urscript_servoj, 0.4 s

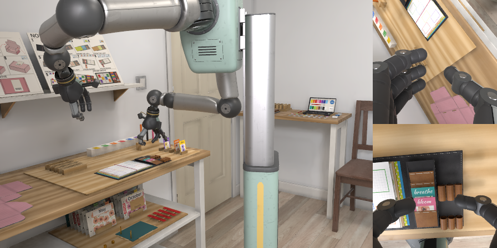R joints -13 1 14 113 -17 -86 119, 428 -330 889, 22 -10 -97, -42 -91 0, 45, tips 0 -32 129, 23 101 131, 0 31 131, -23 101 130. L joints 78 63 -86 114 -54 13 67, 490 154 1121, 7 -61 -79, -23 76 -60, 22, tips 0 21 145, 23 -19 146, 0 -19 146, -23 -19 147. Torso joints 915. Base. Camera -152 1266 1300, 23 -95 -19, -97 -23 -3
servoj([-0.2250, 0.0109, 0.2505, 1.9662, -0.3019, -1.5013, 2.0765]) # right
rq_move(164) # right
set_thumb([0.000, -0.032, 0.129]) # right
set_index([0.023, 0.101, 0.131]) # right
set_middle([0.000, 0.031, 0.131]) # right
set_ring([-0.023, 0.101, 0.130]) # right
servoj([1.3664, 1.0980, -1.5008, 1.9925, -0.9506, 0.2249, 1.1714]) # left
rq_move(210) # left
set_thumb([0.000, 0.021, 0.145]) # left
set_index([0.023, -0.019, 0.146]) # left
set_middle([0.000, -0.019, 0.146]) # left
set_ring([-0.023, -0.019, 0.147]) # left
set_torso([0.915])
set_base([0.000, 0.000, 0.0000])

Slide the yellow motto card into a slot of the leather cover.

servoj([-0.5894, 0.3516, 0.1040, 2.1584, -0.0888, -1.1014, 2.2918]) # right
rq_move(158) # right
set_thumb([0.000, -0.034, 0.129]) # right
set_index([0.023, 0.103, 0.129]) # right
set_middle([0.000, 0.032, 0.131]) # right
set_ring([-0.023, 0.103, 0.128]) # right
servoj([1.3674, 1.0975, -1.5005, 1.9913, -0.9519, 0.2260, 1.1714]) # left
rq_move(209) # left
set_base([0.000, 0.000, 0.0001])
